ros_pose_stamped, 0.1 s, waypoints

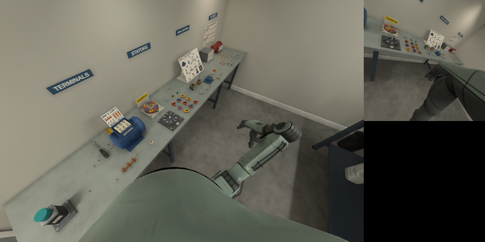R 411 -472 302, 0 0 -100, 100 0 0, 115, tips 19 -13 148, 27 125 149, 5 126 150, -16 126 145. Base. Camera 104 -15 955, 60 -11 -79, -19 -98 0
pose: {position: {x: 0.4105, y: -0.4721, z: 0.3016}, orientation: {x: -0.707, y: -0.707, z: 0.000, w: 0.001}}
gripper: {position: 0.1152}
thumb: {thumb_x: 0.0193, thumb_y: -0.0128, thumb_z: 0.1475}
index: {index_x: 0.0273, index_y: 0.1251, index_z: 0.1491}
middle: {middle_x: 0.0051, middle_y: 0.1257, middle_z: 0.1499}
ring: {ring_x: -0.0163, ring_y: 0.1261, ring_z: 0.1455}
base: {forward: 0.0000, left: 0.0000, turn_left: 0.000}

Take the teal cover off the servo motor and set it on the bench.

pose: {position: {x: 0.4112, y: -0.4727, z: 0.3020}, orientation: {x: -0.707, y: -0.707, z: 0.000, w: 0.000}}
base: {forward: 0.0135, left: 0.0007, turn_left: 0.109}
